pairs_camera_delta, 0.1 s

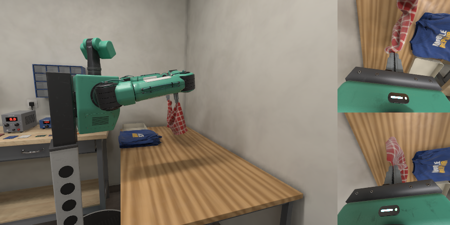R 63 -86 1250, 14 97 19, -95 18 -25, 3. L -4 -122 1482, 13 97 19, -95 18 -26, 2. Base. Camera 477, 1 -99 -15

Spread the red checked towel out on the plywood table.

R: position x=+0 y=+0 z=+0 grip=-1 | L: grip=-2 | base forward=+0 left=+0 turn_left=+0.0
